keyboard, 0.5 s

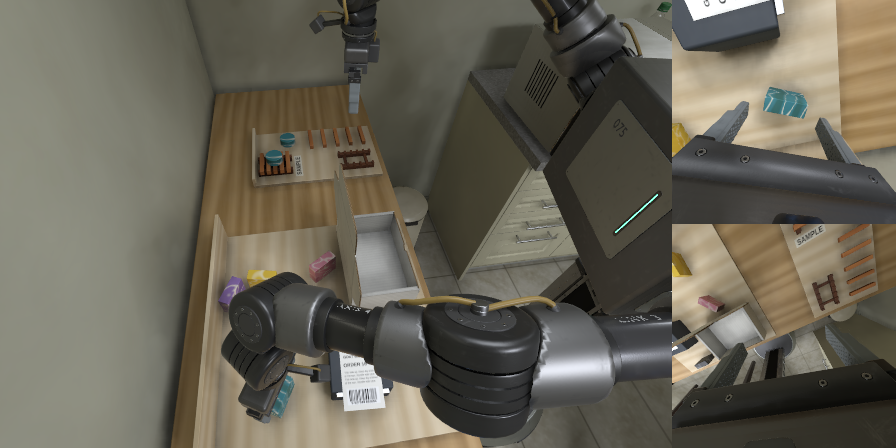R 46 419 705, 0 100 0, 8 0 100, 110. L -102 673 144, 0 100 0, -34 0 -94, 94. Base. Camera 1680, 1 79 61, 100 -1 0

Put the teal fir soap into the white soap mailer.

L> f48 s1
